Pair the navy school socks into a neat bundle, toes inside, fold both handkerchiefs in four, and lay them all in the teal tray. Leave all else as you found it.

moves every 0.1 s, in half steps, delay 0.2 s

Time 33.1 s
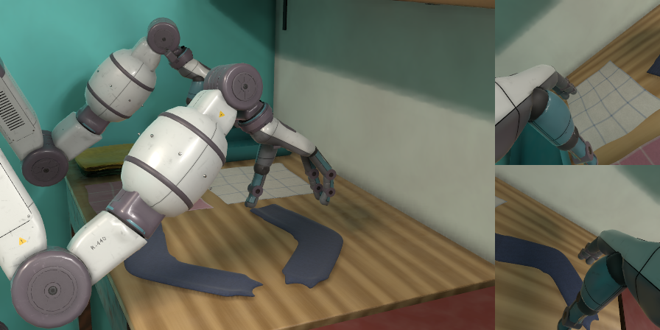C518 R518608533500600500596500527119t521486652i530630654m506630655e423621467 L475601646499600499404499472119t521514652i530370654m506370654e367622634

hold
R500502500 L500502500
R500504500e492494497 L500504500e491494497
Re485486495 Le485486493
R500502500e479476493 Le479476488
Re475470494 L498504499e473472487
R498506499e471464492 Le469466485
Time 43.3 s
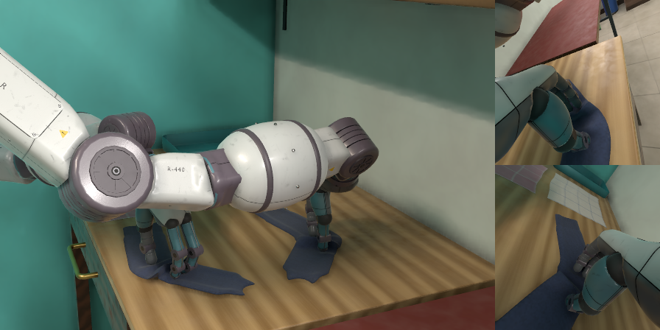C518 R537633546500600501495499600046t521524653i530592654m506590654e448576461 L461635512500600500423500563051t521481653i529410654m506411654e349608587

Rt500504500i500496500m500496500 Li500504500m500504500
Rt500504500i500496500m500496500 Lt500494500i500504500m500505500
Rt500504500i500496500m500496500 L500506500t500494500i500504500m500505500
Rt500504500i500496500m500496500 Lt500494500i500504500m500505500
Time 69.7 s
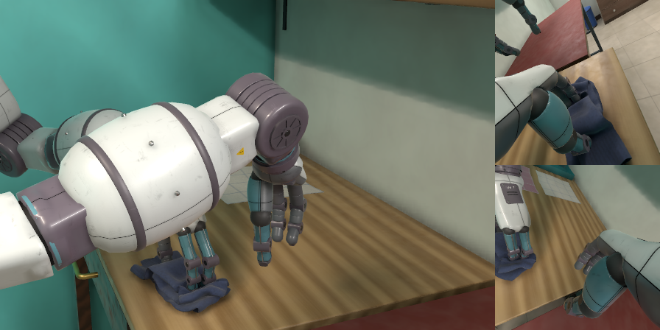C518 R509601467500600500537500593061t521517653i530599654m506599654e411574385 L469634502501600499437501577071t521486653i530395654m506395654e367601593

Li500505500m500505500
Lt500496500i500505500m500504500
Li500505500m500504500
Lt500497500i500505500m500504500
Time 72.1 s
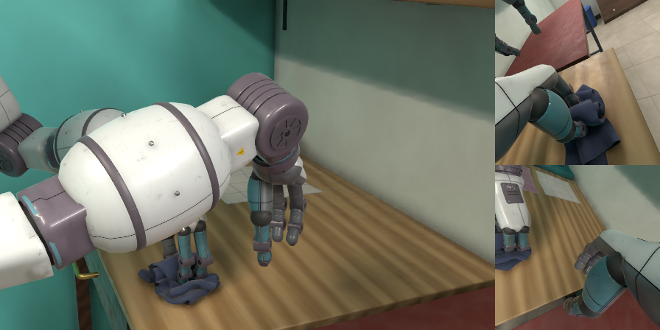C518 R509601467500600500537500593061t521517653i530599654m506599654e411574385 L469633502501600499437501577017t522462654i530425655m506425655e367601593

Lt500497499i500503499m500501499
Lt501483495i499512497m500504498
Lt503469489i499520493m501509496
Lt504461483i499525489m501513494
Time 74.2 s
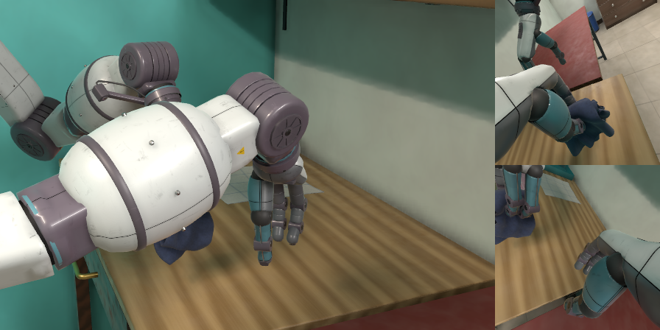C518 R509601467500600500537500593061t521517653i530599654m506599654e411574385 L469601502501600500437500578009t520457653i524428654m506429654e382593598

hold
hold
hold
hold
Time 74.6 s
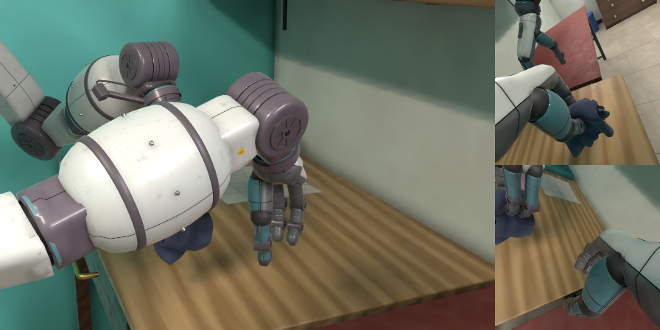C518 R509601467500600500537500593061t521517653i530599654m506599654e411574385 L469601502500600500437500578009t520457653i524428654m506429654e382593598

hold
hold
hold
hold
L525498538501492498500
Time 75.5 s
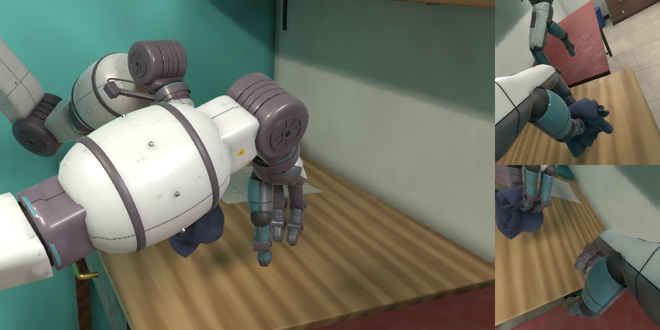C518 R509601467500600500537500593061t521517653i530599654m506599654e411574385 L473600509501600500433500574009t519457653i525428654m506429654e382592601

L552498607501480496500
L551498606502480494500
L550500608501480496500t507463484
L545500610501480496500
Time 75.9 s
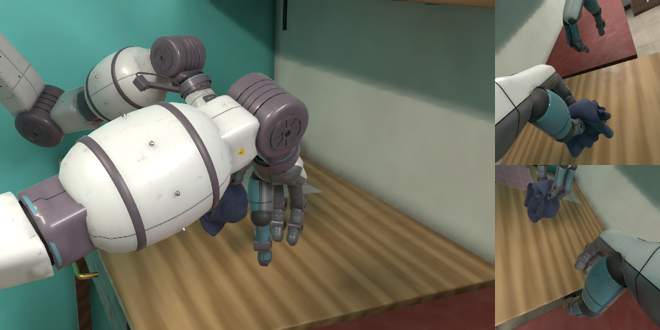C518 R509601467500600500537500593061t521517653i530599654m506599654e410574385 L486600533503600500423502563009t519457653i525428654m506429654e380588610

L544500612501480496500
L542498612502480494500
L540500613501480496500
L538500612501482496500
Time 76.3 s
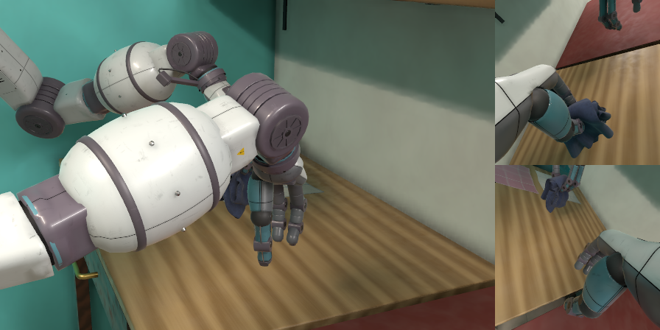C518 R509601467500600500537500593061t521517653i530599654m506599654e410574385 L494600553505600501416504554009t518457653i525429654m506429654e377585618

L537500614501482496500
L535500613499480496500
L531500614499480496500
L528502615502480494500
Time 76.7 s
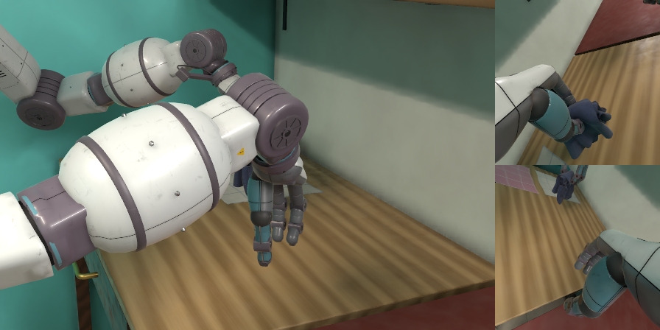C518 R509601467500600500537500593061t521517653i530599654m506599654e410574385 L503600578507600502409506541009t517457653i525429654m506428654e375582624

L528500615502480494500
L526502617501480496500
L524502616501480496500
L521502617501480496500
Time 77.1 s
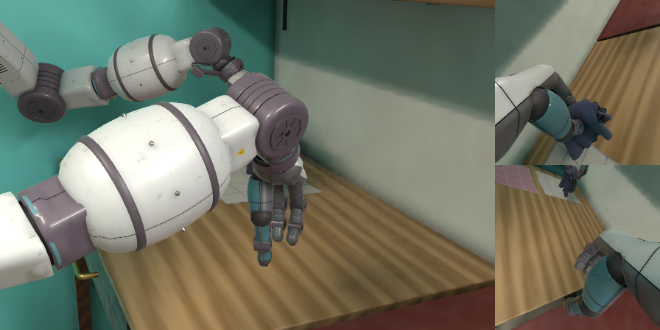C518 R509601467500600500537500593061t521517653i530599654m506599654e410574385 L509600601510599503405509528009t517457653i525429654m506428654e373579630

L519502618501480496500
L517502618501480496500
L515502617502480494500
L513502616502480494500
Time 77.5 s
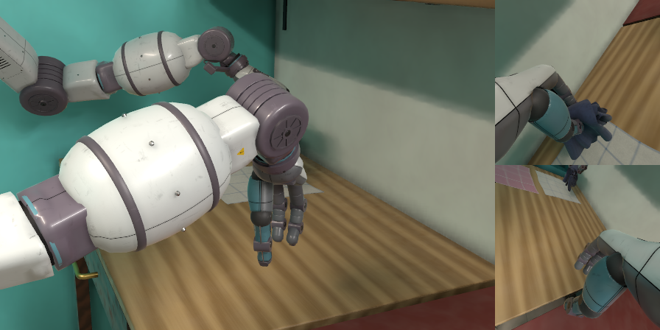C518 R509601467500600500537500593061t521517653i530599654m506599654e411574385 L513601625512599504402511516009t516457652i525429654m506428654e372575634

L511502618501480496500
L511502618501480496500
L508502619501480496500
L504504620501480496500
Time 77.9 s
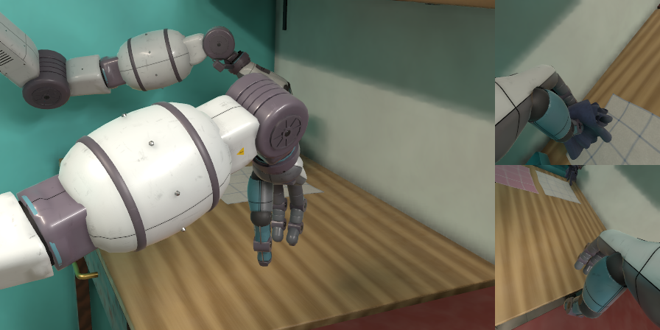C518 R509601467500600500537500593061t521517653i530599654m506599654e411574385 L516601648513599506401513502008t516457652i525429654m506428654e372572638

L502504619501480496500
L499502620502480494500
L497502620502480494500
L494506618501480496500
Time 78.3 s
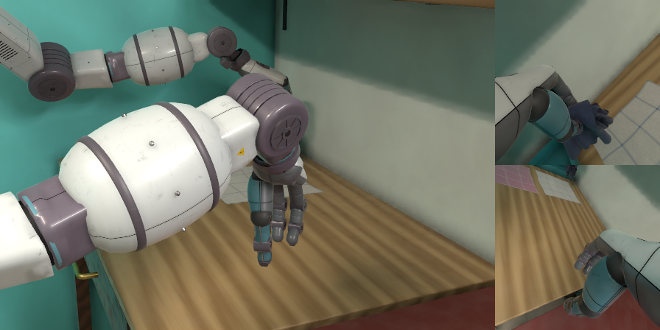C518 R509601467500600500537500593061t521517653i530599654m506599654e411574385 L517602672515599507402516489008t515457652i525429653m506428654e374567641

L492502618501480496500
L488504616503480497500
L485504618503478497500
L481504618501478496500
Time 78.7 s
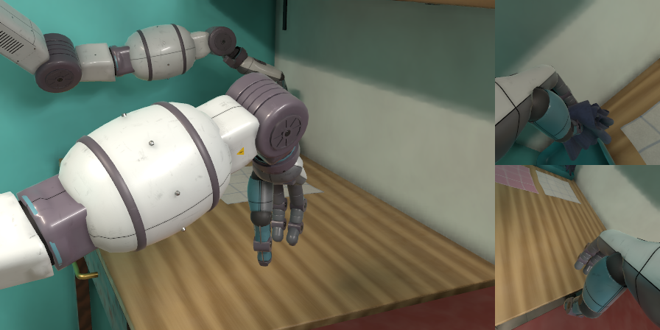C518 R509601467500600500537500593061t521517653i530599654m506599654e411574385 L516603693516598509404518478008t515457652i525430653m506427654e377562644

L479506611502480494500m501514494
L483530570506488487500
L487558525510494482500
L487576495512498479500
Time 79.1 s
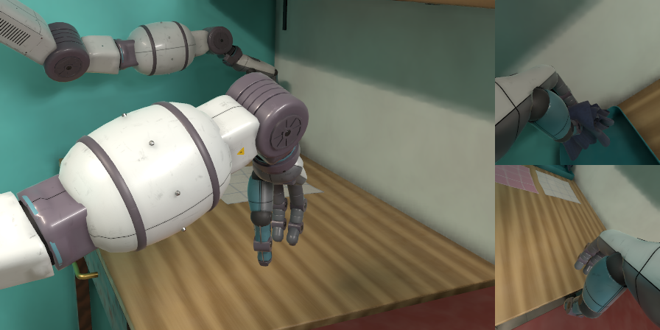C518 R509601467500600500537500593061t521517653i530599654m506599654e411574385 L512604719518598512409521464008t514457652i525430653m506427655e381556646

L480572489512500477500
L473568487511500474500
L465568484510500476500
L458566480510500476500
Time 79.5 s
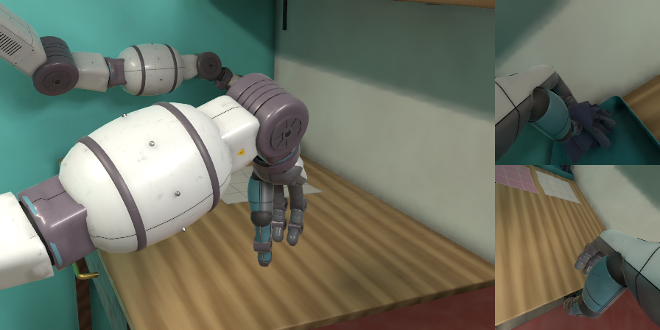C518 R509601467500600500537500593061t521517653i530599654m506599654e410574385 L510616720530594518413534465008t514457652i525430653m507427655e374564643

L458556480508500475500i504522491
L469538485506500483500t510476492i504514495m500507496
Lt508500499i503494500m499493499
Lt506517501i500481500m499484499
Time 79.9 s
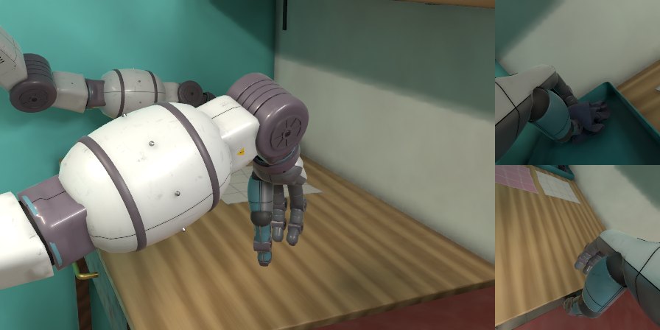C518 R509601467500600500537500593061t521517653i530599654m506599654e411574385 L502629716546585524421552468008t515457652i529430654m507426655e361574640

Lt505520501i500480500m499484499
Lt503519501i500483500m500488500
Lt501507500i500495500m500496500
Lt499500500
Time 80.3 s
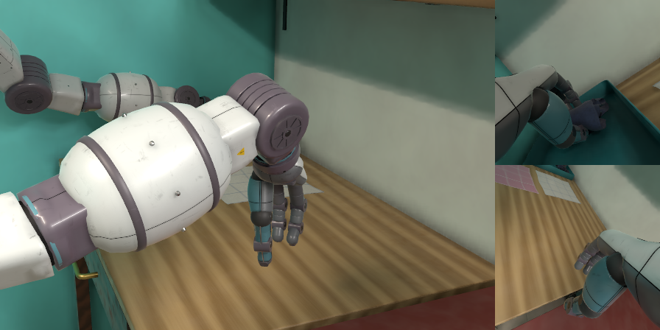C518 R509601467500600500537500593061t521517653i530599654m506599654e411574385 L501630716547585525422553468043t521473653i530410654m506410654e359575640

Lt499498500i500503500m500501500
L501500498
Lt500499500
L498498499
hold
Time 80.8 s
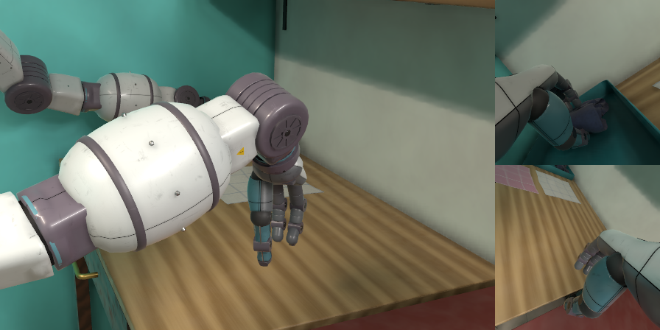C518 R509601467500600500537500593061t521517653i530599654m506599654e411574385 L501629716547585525422553468047t521476653i530409654m506408654e359576640

hold
hold
L500500500
hold
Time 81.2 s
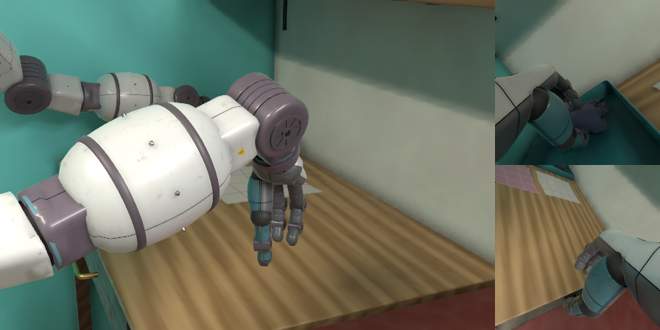C518 R509601467500600500537500593061t521517653i530599654m506599654e411574385 L501629716547585525422553468047t521476653i530409654m506408654e358576640

L498498499
hold
L498498499
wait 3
R502504545500508500500e509520530 L499480496502502505500t500504500i500495500m500496500
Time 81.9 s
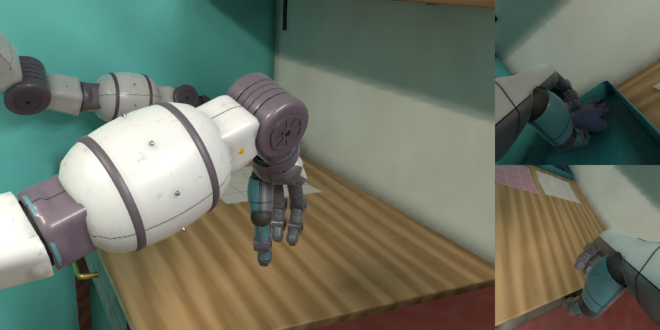C518 R509601467500600500537500593061t521517653i530599654m506599654e411574385 L501629716547585525422553468047t521476653i530409654m506408654e358576640

R501508591500514500500e519536557 L499458491504502512500t500507500i500492500m500493500
R501508623500518500500e527544575 L498444489506500515500t500507500m500493500
R503506621499518497500e529540577 L498452487506498515500
R503508621501518498500 L501452479506498515500
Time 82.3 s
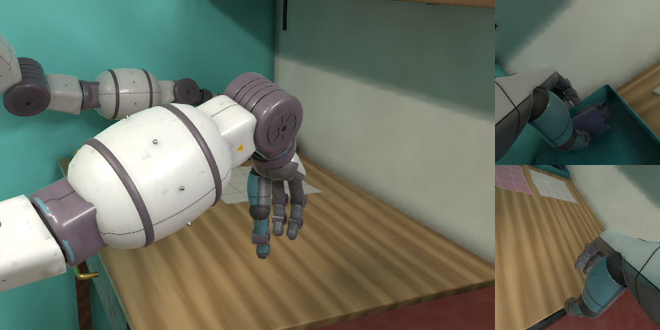C518 R509602478499600500543500590062t521517653i530599654m506599654e412578390 L501623715543586526419550470057t521480653i530403654m506403654e358577639

R502506619501518498500 L503450473507500515500
R502506619501518498500 L503456467505500516500
R501508621501518498500 L503464461505498516500
R501510621501518498500 L504468457503498516500
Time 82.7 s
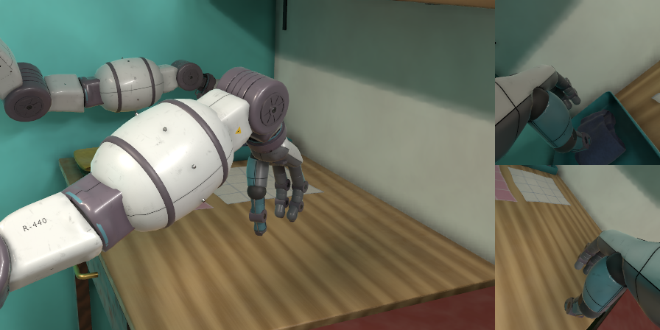C518 R510604501499600499554501584062t521517653i530599654m506599654e418585406 L500614710534589530414543471062t521483653i530401654m506400654e358579636

R502510619501518498500 L505476453501498515500
R502508619501516498500 L506482451499498516500
R502508619501516498500e510522607 L505486447497498516500
R502510619501518498500 L505492447495498515500
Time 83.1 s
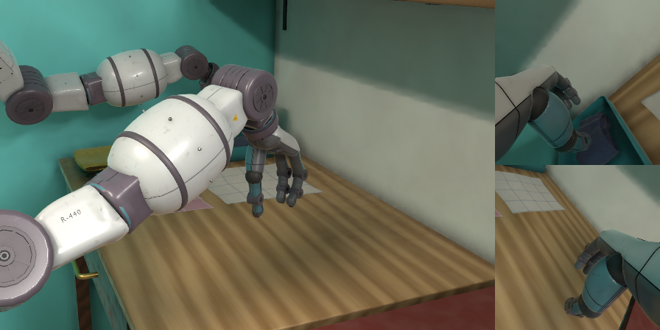C518 R510606525499600500564501577062t521517653i530599654m506599654e423590424 L501608702524592532411534471062t521483653i530401654m506400654e360581634

R499512620501518498500 L505498449493498515500
R502510619499518497500 L502502450491498514500
R502510619499518497500e520492589 L500506451489498513500
R502512619501518498500e544472564 L498512449486498510500
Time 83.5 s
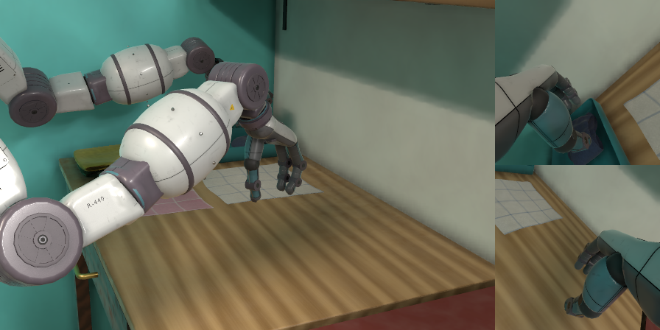C518 R511608548499600500573501568062t521517653i530599654m506599654e425594446 L501607691514595529408524468062t521483653i530401654m506400654e363582632

R502514617501518498500e563454545 L498514451485498507500
R503516615501518498500e555456557 L497518453485498507500
R503516615501518498500e529470584 L494520456485500507500
R500518618503518499500e505482603 L491524457485500507500
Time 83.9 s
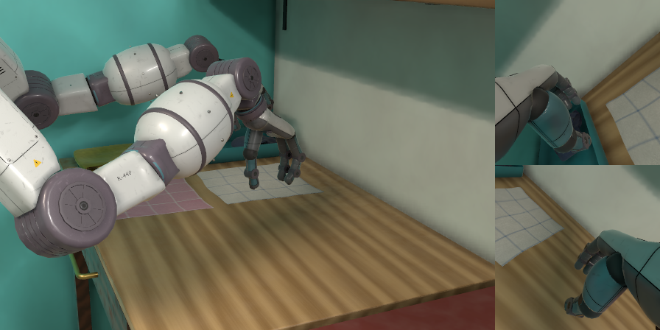C518 R511610572499600499581501559062t521517653i530599654m506599654e433589461 L500610681508597521407515465062t521483653i530401654m506400654e365583629

R500518618503518499500 L486528459485500506500
R502518617501518498500 L486528461484500505500
R501522616501518498500e504462607 L485530463484500505500
R501528614501518496500e523442592 L484530467484500505500
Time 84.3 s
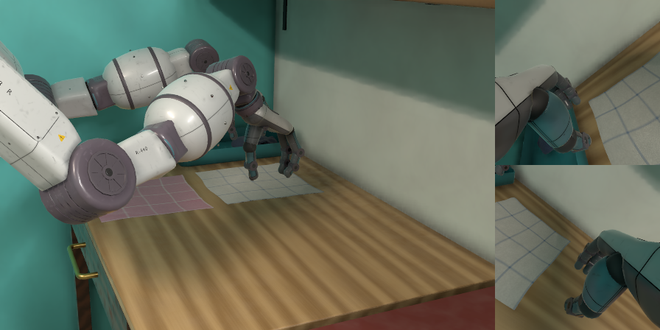C518 R512614595499600499588501548062t521517653i530599654m506599654e436583480 L498615672504599511407507464062t521483653i530401654m506400654e365585626

R503532604501516496500e534430579 L481532470485500506500
R503524566501510498500e525450551 L486522480490500503500
R502510526
R502502501503502499500
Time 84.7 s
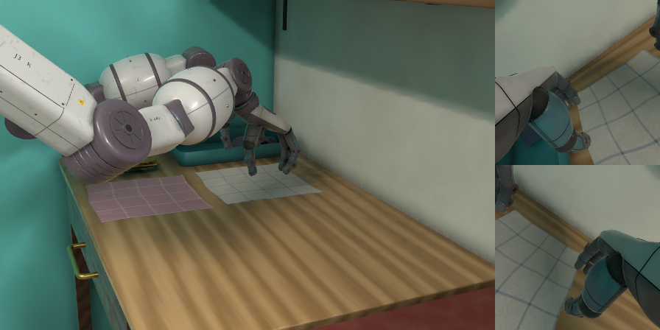C518 R512619617500600499593501537062t521517653i530599654m506599654e440573500 L494621665500600501407500464062t521483653i530401654m506400654e363587624

hold
hold
hold
hold
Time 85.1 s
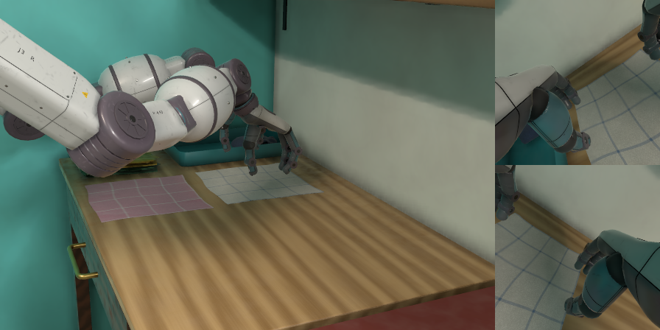C518 R512619618500600500593500536062t521517653i530599654m506599654e441570502 L494621664500600500407500464062t521483653i530401654m506400654e363588623

hold
R500500500 L499500502
hold
hold
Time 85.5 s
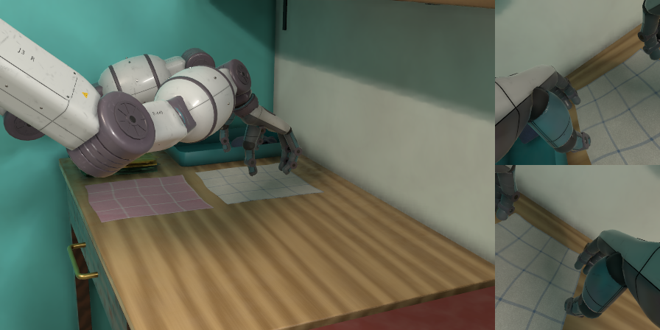C518 R512620618500600500593500536062t521517653i530599654m506599654e441570502 L494621665500600500407500464062t521483653i530401654m506400654e363588623

R501500503
hold
hold
R500520500e508494496 L502520501
R500542500e515488494 L504542501
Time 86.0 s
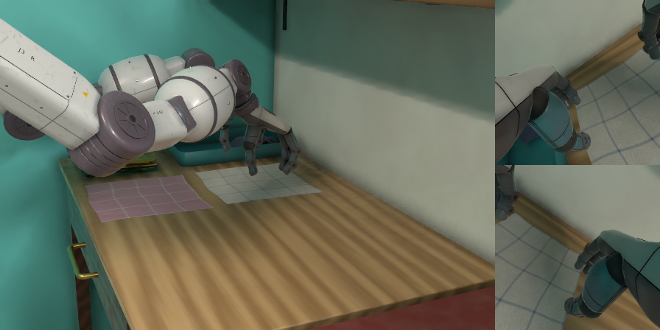C518 R513620618500600500593500536062t521517653i530599654m506599654e441570503 L494621665500600500407500464062t521483653i530401654m506400654e363588623

R503556499e517486493 L502558501
R504552501e516486497 L502552501
R504538501e513486498 L499540502
R500528500e509490499 L499530502500500500500
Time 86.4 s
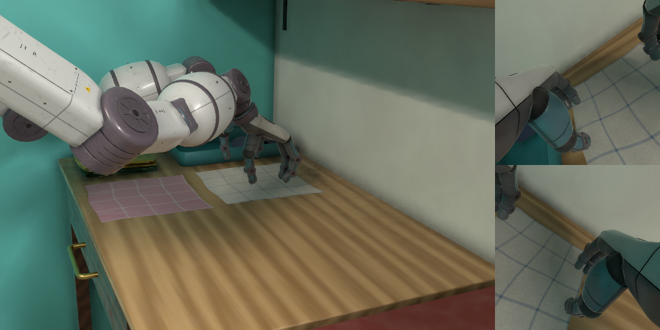C518 R512627618500600499593500536062t521517653i530599654m506599654e443568502 L494628665500600500407500464062t521483653i530401654m506400654e363589622

R501520498e507492498 L497522501
R498520499e506492500 L500518500
R498516499 L500514500
hold
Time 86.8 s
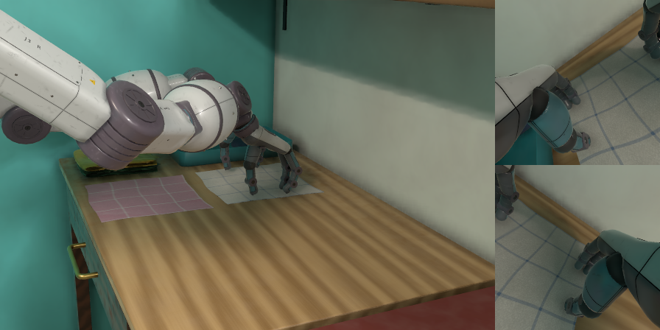C518 R513633619500600500593500536062t521517653i530599654m506599654e445566502 L495634665500600500407500464062t521483653i530401654m506400654e363590621

hold
R504510501t500504500i500497500m500497500 L504506501t500494500i500503500m500503500
R508508503t500506500i500495500m500496500e509490503 L508508503t500493500i500505500m500505500
R509508503m500496500e514484503 L509508503
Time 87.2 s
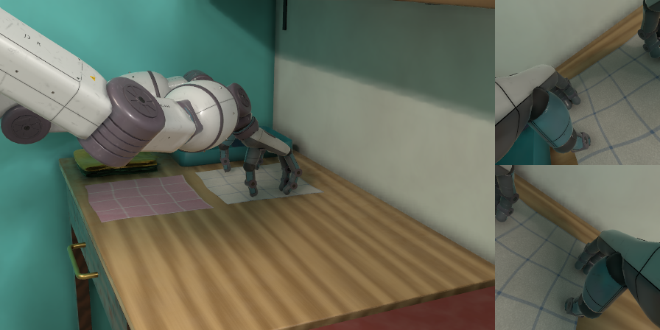C518 R513634619500600500593500536062t521517653i530599654m506600654e446565502 L494636665500600500407500464062t521483653i530401654m506400654e363590620

R509508503i500496500m500496500e515484501 L511508504i500504500m500505500
R508508503t501504500i500496500m500496500e510486501 L511508504i500504500m500504500
R508508501i500496500m500496500e510486501 L509508505i500504501m500504501
R508508501t501504500i500496500m500496500e510484501 L507508504i500504501m500504501
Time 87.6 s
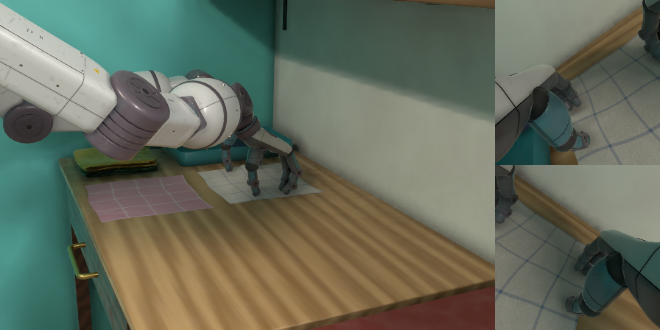C518 R514634619500600500593500536053t521521653i529594654m506594654e448562502 L495636665499600500407499464054t521481653i530408654m506407654e364589621

R508508501t500504500i500496500m500496500e509486503 L508508503t500495500i500504500m500505500
R508508503t500504500i500496500m500496500e509486503 L508508503t500495500i500506500m500505500
R509508503t500505500i500496500m500496500e509486503 L508508503i500506500m500505500
R510508501i500496500m500496500e509486503 L508508503t500494500i500505500m500505500
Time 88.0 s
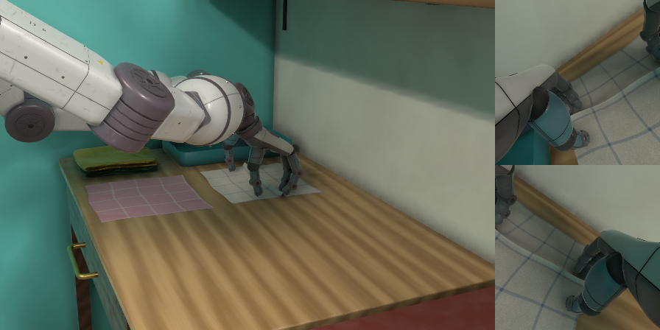C518 R515634619500600500593500536047t521522653i530590654m506589654e450559503 L497636666500600500407500464046t521479653i530413655m506413655e365589621

R508508501t500505500i500497500m500496500e509486503 L508508503t500494500i500506500m500505500
R508506501t500506500i500497501m500496501e508486503 L508508503t500493500i500506500m500505500
R508506501t500506500i500497501m500496501e507486504 L508508503t500493500i500506500m500505500
R510508501t500506500i500496500m500495500e507486504 L508508503t500492500i500507500m500505500
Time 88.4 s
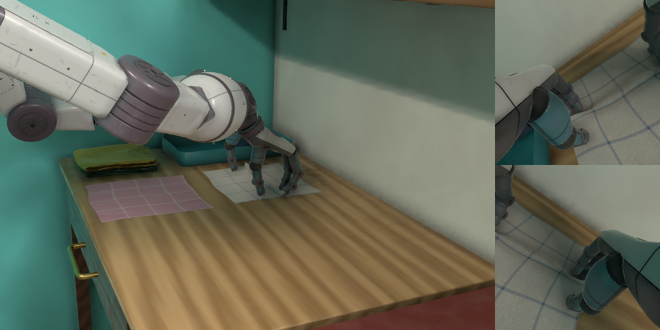C518 R516633620500600500593500536040t521524653i530586654m506584654e452556504 L498636666500600500407500464036t521475654i530419655m506419655e367588621

R508508503t500505500i500495500m500494500e507486504 L508508503t500492500i500507500m500505500
R508506501t500506500i500495500m500495500e506486506 L508508503t500491499i500507499m500505500
R508506501t500507500i500495500m500495500e507486504 L508508503t500490499i500508499m500505500
R508506503t500507500i500495500m500494500e506484506 L509508503t500490499i500506500m500505500
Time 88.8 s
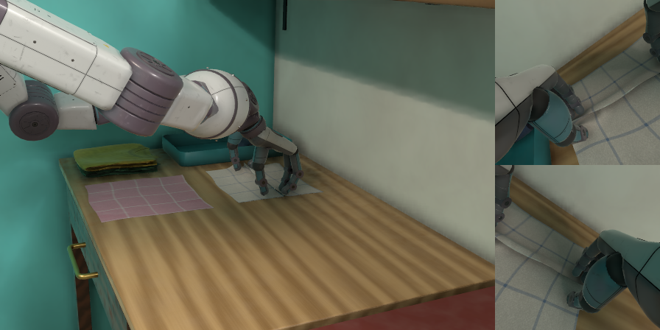C518 R517633620500600500593500537031t521529654i530581655m506578655e454553504 L499635667499600500407499464025t521471654i530426655m506425655e368588621

R508506503t500507500i500495500m500495500e506486506 L508506503t500492500i500505500m500505500
R508506503t500508499i500495500m500494500 L508506503t500492500i500506500m500506500
R508506503t500508500i500494500m500494500 L508506503t500492499i500506499m500506499
R506506502t500507500i500494500m500494500 L508506503t500491499i500504499m500506499
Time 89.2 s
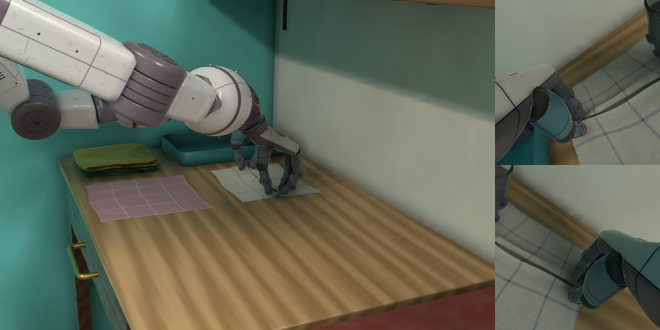C518 R518633621500600500593500536017t521535654i530574655m506571655e455549505 L500635667499600500407499464010t521462654i530434655m506431655e369587621

R506506502t500506500i500494500m500494500 L506506502t500492499m500505500
Rt500508499i500494499m500495499 L504506501t500492499
Rt500508499i500494499 Lt500494499
Rt500507499i500495499 Lt501483495i499510497m500504498
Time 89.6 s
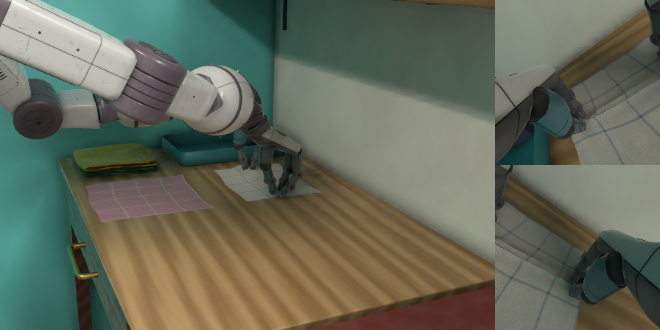C518 R519633621500600500593500536003t522542654i530567655m506564655e455549506 L501635668500600500407500464000t521457654i530438655m506438654e370587621

Rt500504499i500497500 Lt503470488i498520492m501509495
Rt501517494i500490496m501494497 Lt505460482i498527487m501512493
Rt503531488i499482492m501489495
Rt505540482i498476488m501486493 Li495524488
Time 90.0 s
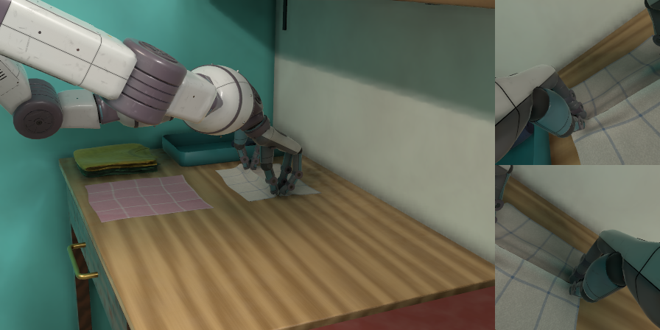C518 R519633621500600500593500536000t522545654i530563655m506562655e455549506 L501635668500600500407500464000t521453653i533439654m506440654e370587621

R500500500 L499500502
R500492500t505539482 L499492502
R502474501 L499474502
R502458501 L500456500
